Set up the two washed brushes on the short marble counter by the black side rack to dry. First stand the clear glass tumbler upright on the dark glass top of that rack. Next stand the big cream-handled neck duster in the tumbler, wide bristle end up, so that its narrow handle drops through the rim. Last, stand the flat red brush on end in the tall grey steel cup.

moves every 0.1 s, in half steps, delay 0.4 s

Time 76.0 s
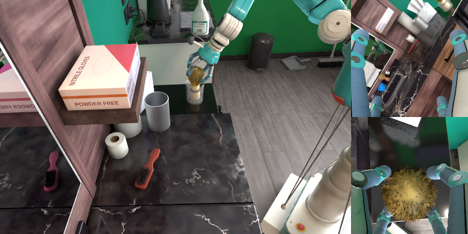C543 R516624452448585504566537566073t500456623i542500623m500542623r458500623e586537492 L637592317411512544545512588126t500573623i573500623m500427623r427500623e725645306

R520458479500496502500
R526446460500492502500t500505500i495500500m500495500r505500500
R527446437500488502500t500504500
R525454417498484502500t500508500i489500500m500489500r511500500
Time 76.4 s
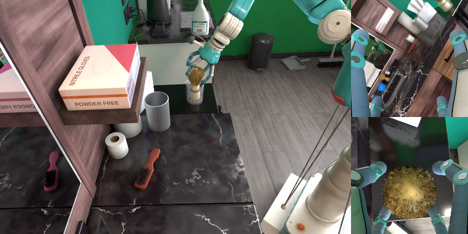C543 R517623452448585504566537566083t500452623i548500623m500548623r452500623e586537492 L637592317411512544545512588126t500573623i573500623m500427623r427500623e725645306

R514470403499480504500t500502500i498500500m500498500r502500500
R503486397499478504500t500506499i492500499m500492499r508500499
R488502396499476504500t500499500i503500500m500503500r498500500
R476516399499474504500
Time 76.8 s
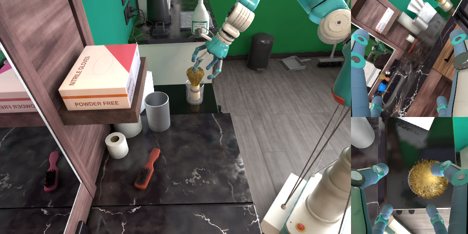C543 R521614444447584502562538569077t500455623i546500623m500545623r454500623e590534492 L637592317411512544545512588126t500573623i573500623m500427623r427500623e725645306

R471526402499474504500r496500501
R467532405499474506500
R460534410499474506500
R452536416497474505500e454574448
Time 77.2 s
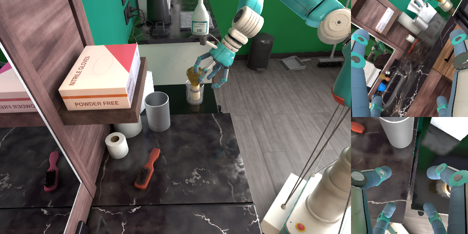C543 R522611419444583491546540579068t500459623i540500623m500540623r460500623e578544490 L637592317411512544545512588126t500573623i573500623m500427623r427500623e725645306

R441536423497472505500
R433532426497472507500
R428532431497472507500
R425530436495472505500
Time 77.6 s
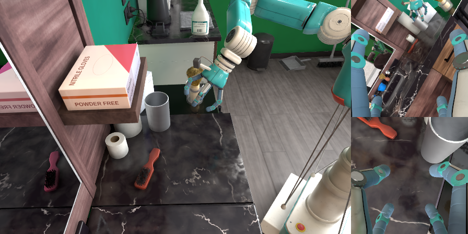C543 R513618398444581479528542586073t500457623i543500623m500543623r457500623e562565480 L637592317411512544545512588126t500573623i573500623m500427623r427500623e725645306

R422532439495472505500
R422530441497472505500
R430528449497476505500
R441526461497480505500
